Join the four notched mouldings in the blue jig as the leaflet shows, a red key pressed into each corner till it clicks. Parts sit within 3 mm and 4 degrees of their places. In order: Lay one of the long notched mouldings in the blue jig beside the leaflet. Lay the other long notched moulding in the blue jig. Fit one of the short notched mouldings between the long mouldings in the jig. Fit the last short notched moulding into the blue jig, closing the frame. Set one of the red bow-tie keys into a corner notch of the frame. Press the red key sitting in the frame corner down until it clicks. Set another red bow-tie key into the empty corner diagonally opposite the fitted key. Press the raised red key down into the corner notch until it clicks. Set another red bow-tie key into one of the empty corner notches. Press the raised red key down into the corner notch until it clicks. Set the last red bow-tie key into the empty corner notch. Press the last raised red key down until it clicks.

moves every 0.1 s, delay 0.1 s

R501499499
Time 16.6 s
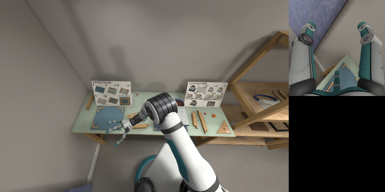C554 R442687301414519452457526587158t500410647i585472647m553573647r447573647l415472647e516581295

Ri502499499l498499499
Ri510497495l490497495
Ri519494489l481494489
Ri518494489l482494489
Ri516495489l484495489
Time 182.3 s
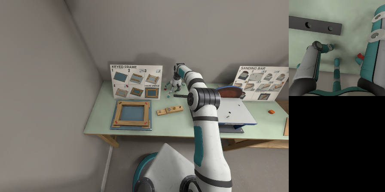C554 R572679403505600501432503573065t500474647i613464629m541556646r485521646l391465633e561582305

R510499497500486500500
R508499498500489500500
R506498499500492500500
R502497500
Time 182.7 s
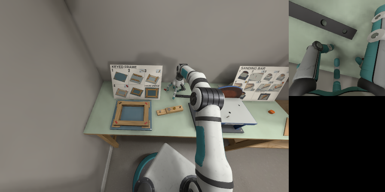C554 R575679402505600502419502559065t500474647i613464629m541556646r485521646l391465633e562582304

R499495500
R497486500
R496477498501500500500
R493471496505502501500
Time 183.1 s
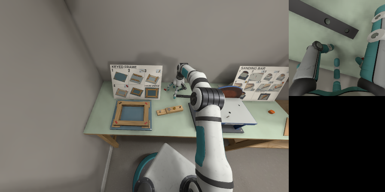C554 R575675403505600502418503557065t500474647i613464629m541556646r485521646l391465633e562580303

R489472494508505502500
R483478492510507503500
R479487491511507504500
R479494491508505503500
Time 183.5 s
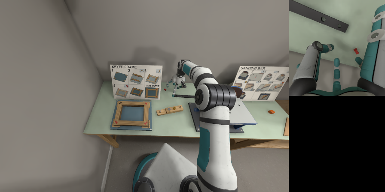C554 R569665401502599514423493563065t500474647i613464629m541556646r485521646l391465633e559565295

R483497492504502502500
R489499495502501501500
R495499497
hold
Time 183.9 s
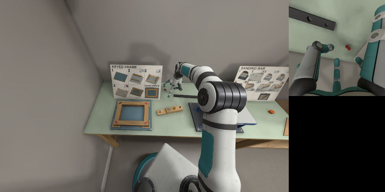C554 R563665399501598521425487565065t500474647i613464629m541556646r485521646l391465633e558561292

hold
hold
R495504502499500500500t500502500m498497500r501499500
R489509505498499500500m496494500
R485512507495499501500m494492500
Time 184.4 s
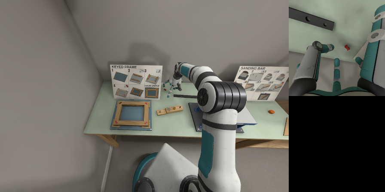C554 R561666400501598519425487565063t500475647i613464629m540555646r485521646l391465633e556564295

R484511508491498502500m494491500
R484510508488497502500m493491500
R484510508486497503500m493490500
R485512505489498503500m493490500
